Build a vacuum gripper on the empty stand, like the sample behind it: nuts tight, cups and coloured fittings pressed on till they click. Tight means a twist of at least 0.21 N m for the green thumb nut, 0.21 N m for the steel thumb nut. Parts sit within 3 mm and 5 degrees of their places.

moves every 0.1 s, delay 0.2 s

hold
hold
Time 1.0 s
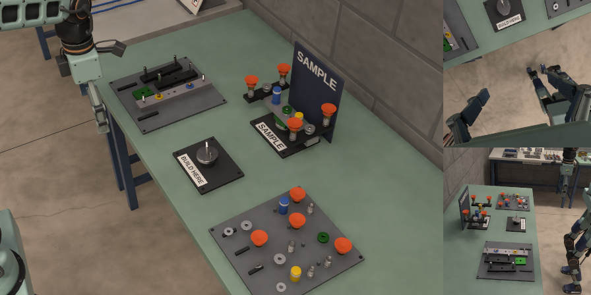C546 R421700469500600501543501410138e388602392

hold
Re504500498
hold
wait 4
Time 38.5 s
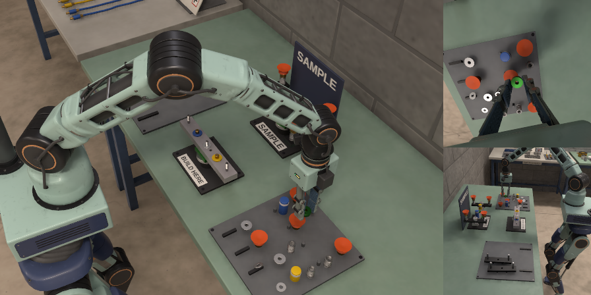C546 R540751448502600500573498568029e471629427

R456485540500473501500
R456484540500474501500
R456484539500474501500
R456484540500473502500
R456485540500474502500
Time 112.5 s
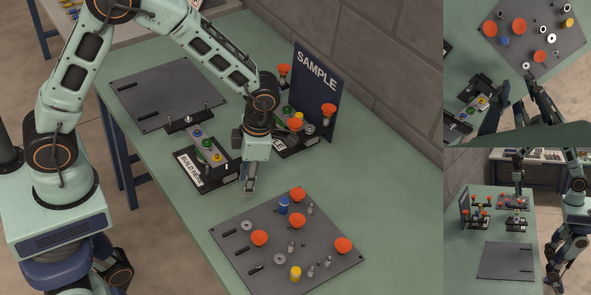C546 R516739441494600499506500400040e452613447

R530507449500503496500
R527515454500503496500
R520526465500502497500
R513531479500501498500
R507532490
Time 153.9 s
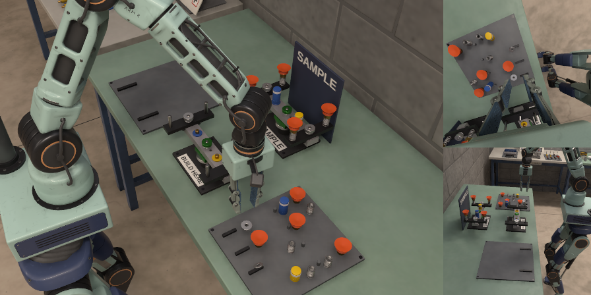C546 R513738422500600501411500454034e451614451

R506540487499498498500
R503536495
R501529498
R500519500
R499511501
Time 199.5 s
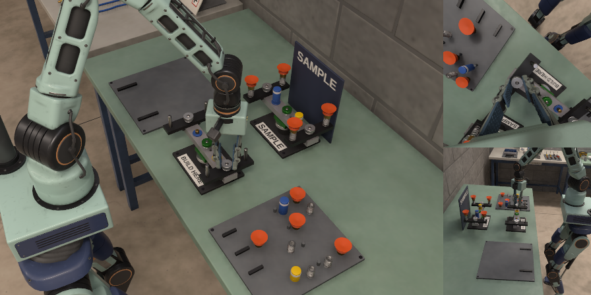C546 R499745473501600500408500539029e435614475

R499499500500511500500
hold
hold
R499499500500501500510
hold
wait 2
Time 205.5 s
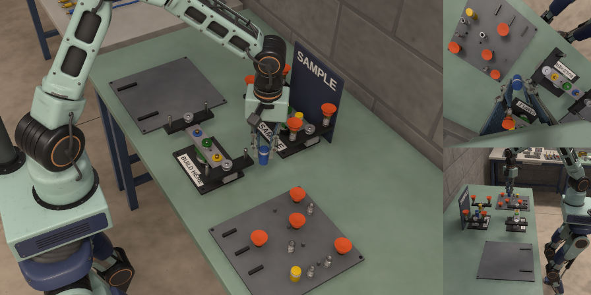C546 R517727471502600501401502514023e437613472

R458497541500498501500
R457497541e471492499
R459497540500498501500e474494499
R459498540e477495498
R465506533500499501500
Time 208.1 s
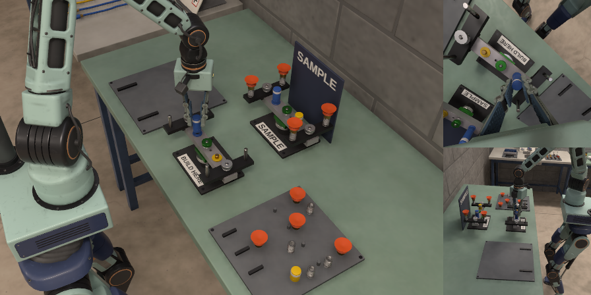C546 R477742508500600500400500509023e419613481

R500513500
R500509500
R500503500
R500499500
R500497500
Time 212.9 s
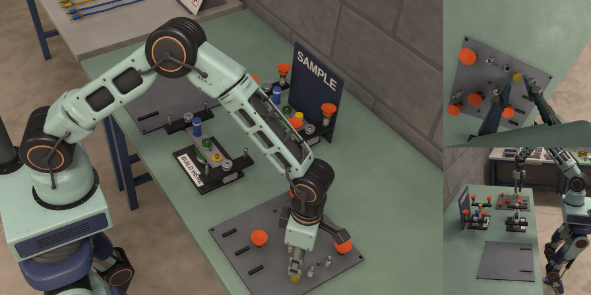C546 R539755404501600500466500406036e476633437

R502513499
R502517499
R501517500
R499514500
R500509500
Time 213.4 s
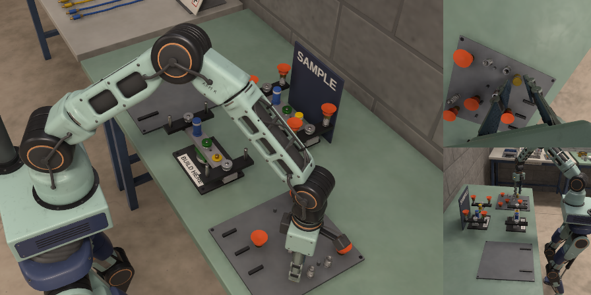C546 R539762404501600500466500406036e479637436

R500505500
hold
hold
R500499500500500500484
hold
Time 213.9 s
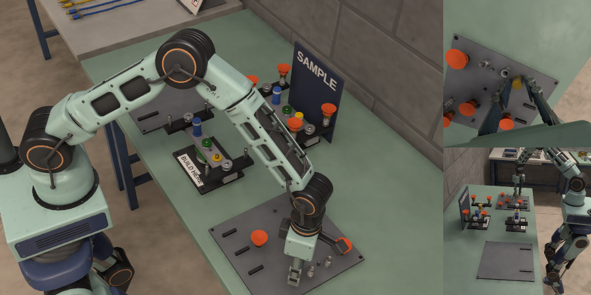C546 R539764404501600500466500406036e479638435

R500500500
hold
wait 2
R500493501
R498484503
R493475512
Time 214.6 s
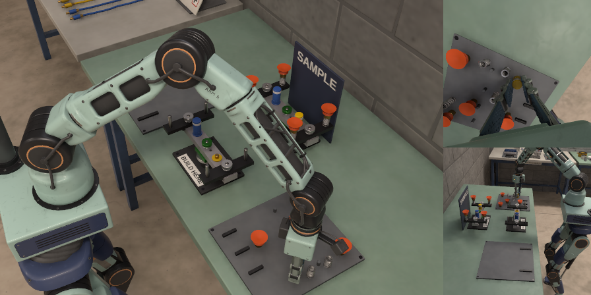C546 R539764404501600500466500406023e479637436

R487471523
R479475536
R473481546
R471484549
R470484550
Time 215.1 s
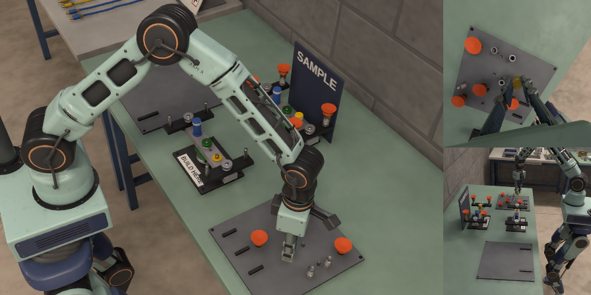C546 R532751416502600500466501406023e467624445

R471485549
R472485549
R472485548501501501500e469485518
R471484549e467486516
R472484548e469487510
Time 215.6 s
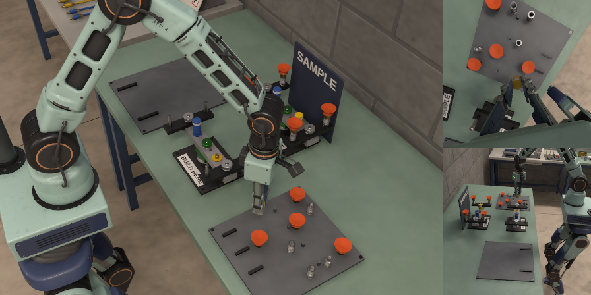C546 R516743444502600500466501406023e448613456

R472485548500500501500e471489506
R473485547
R474486545
R476489541
R480496534
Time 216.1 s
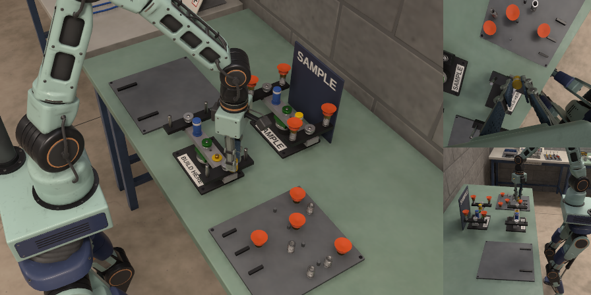C546 R498733473501600500465501406023e432607459

R487508523
R493518514
R497519506
R499514501501501500500
R500508499
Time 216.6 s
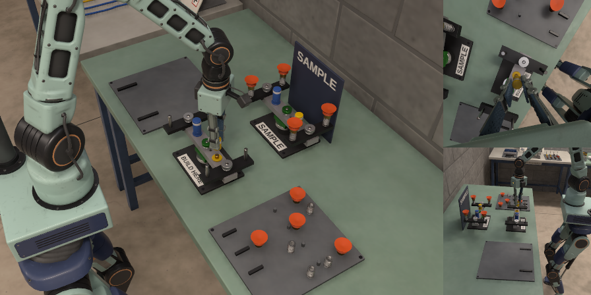C546 R492738484500600500465500406023e431608463

R500504500500500500500
hold
R500501500
hold
hold
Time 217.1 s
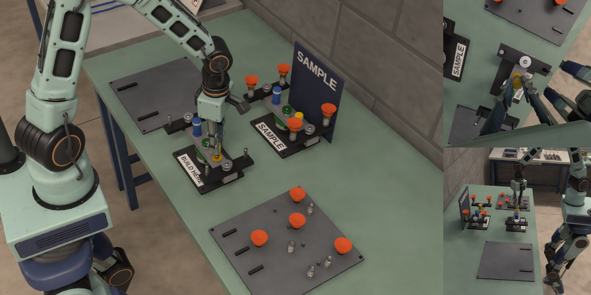C546 R492740484500600501464501407023e432609464

hold
R501501500500500500490
hold
R501502500
R501503499
R500506499
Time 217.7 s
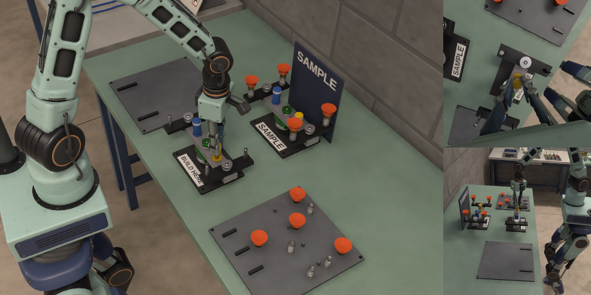C546 R492741484500600501464501407022e433609465

R500509500
R500512500
R500514500
R500512500
R500513500
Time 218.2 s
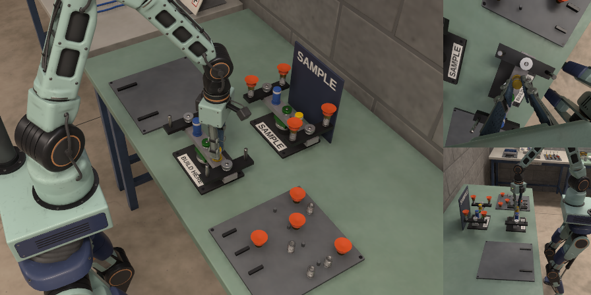C546 R492745484500600501464501407023e435610467

R500509500
R500504500499500500500
R500500499
R500498499
R500497499
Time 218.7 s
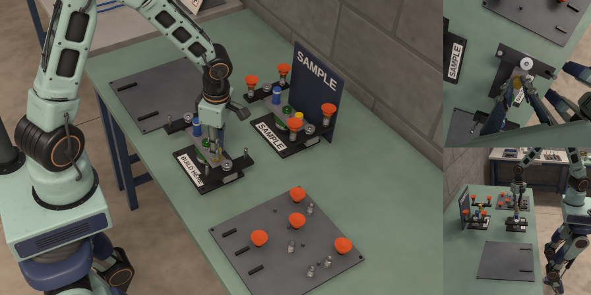C546 R492745484501600501465501407023e435610466

hold
hold
R500497500500500500510
hold
hold
hold
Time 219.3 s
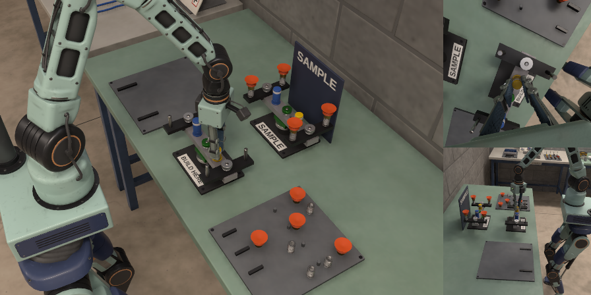C546 R492745484501600501464501407032e435610466

R500496500
R500488499
R506477497
R514467493
R527471486
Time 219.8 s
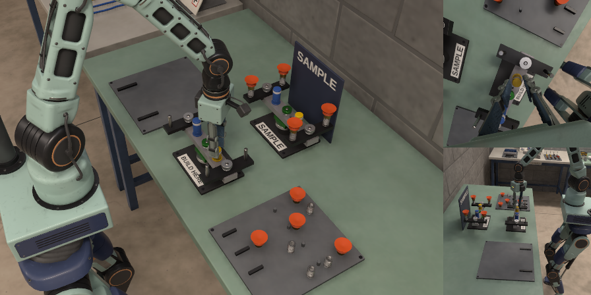C546 R494737483501600501465501406033e432608463

R541487478
R551501474
R554509473499499500500
R555512472
R555513472
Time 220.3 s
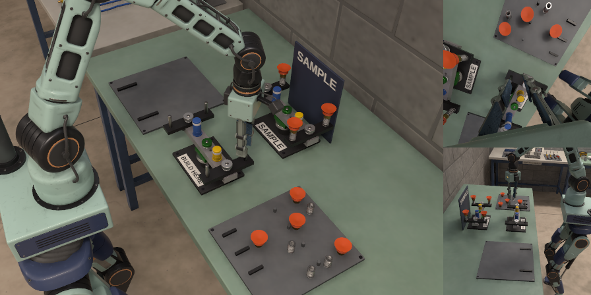C546 R516733472500600500465500406033e444613463

R555512471
R554511472
R550516475500499499500
R542523479
R530528485
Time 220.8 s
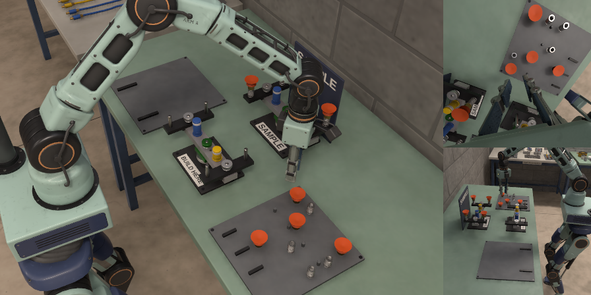C546 R547741456499600500466500406033e468629461

R517530492
R506527498e510515503
R501520500
R500512500
R500506500
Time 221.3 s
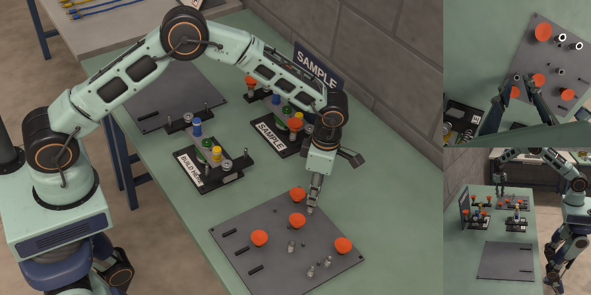C546 R554755452500600500466500406033e478641460

R500503500
hold
hold
hold
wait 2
R499506501
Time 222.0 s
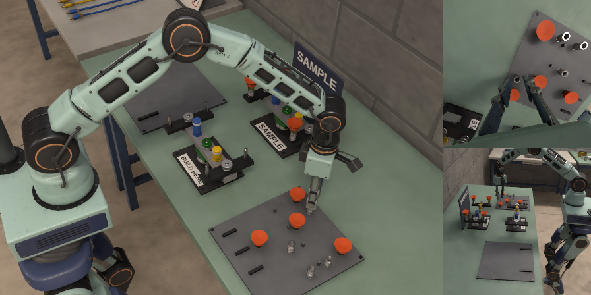C546 R554756452501600500466500406033e478642460

R499512501
R499516501
R499517500
R500513500
R500509500
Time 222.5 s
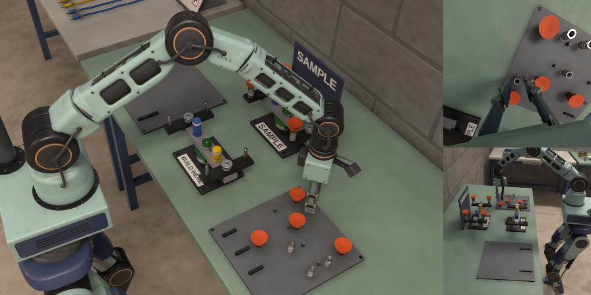C546 R554762453501600500466500406033e480645460

hold
hold
hold
R500500501501500500482
hold
R500500500500500500500
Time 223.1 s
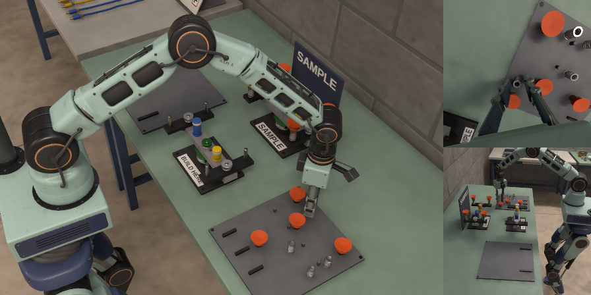C546 R554765453501600500466501406032e481646460

hold
hold
hold
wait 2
R500491500
R498481502
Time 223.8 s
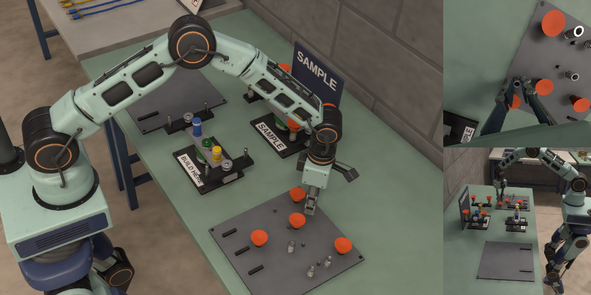C546 R554765453501600500466501406019e481646460

R490469510
R481462520
R470466532
R462477540
R459482545
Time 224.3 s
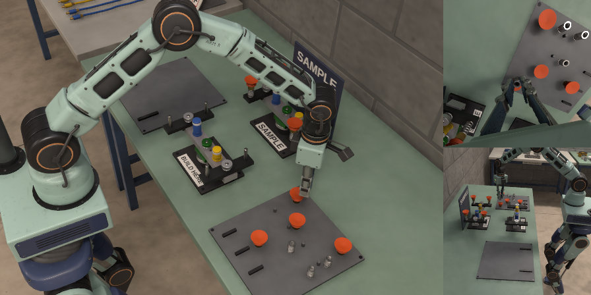C546 R546749461502600501466501406019e470633464

R458483545
R458483545500501501500
R459484544
R459484544e466485513
R457483545
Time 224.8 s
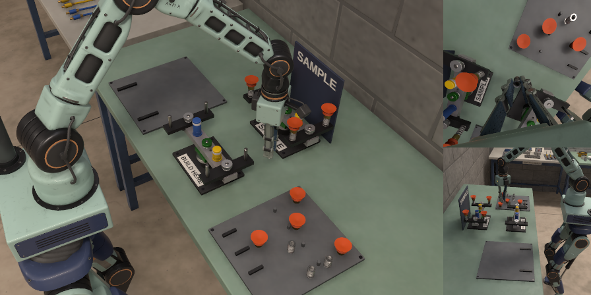C546 R523739486502600501465501406019e450620472

R458483545
R459484545
R459484545500501501500
R461484542
R465486537
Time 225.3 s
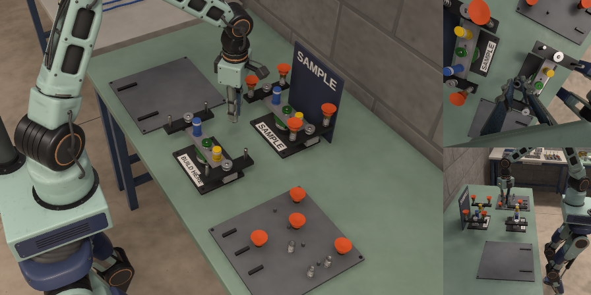C546 R497729513501600500464501407019e433614476

R471489531
R479497524
R486505517
R492512509
R497513502
